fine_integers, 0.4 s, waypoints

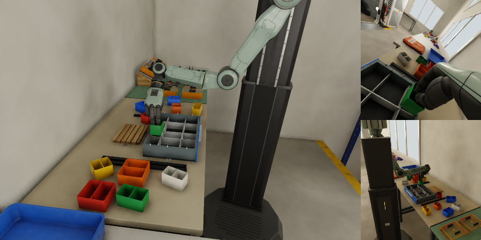R 293 -473 148, 9 3 -100, 98 18 9, 0, tips 20 48 148, 30 65 149, 8 65 149, -13 51 67. Base. Camera 1214 -26 653, -85 -30 -43, -35 94 4
29270,-47329,14752,19731,23798,1199,0,1956,4795,14751,3007,6548,14926,755,6516,14880,-1345,5113,6715,0,0,0

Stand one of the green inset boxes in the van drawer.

24900,-49824,13746,18978,24521,1209,0,2060,5988,14342,2906,6001,14731,774,6018,14678,-1343,5116,6707,8,0,-2
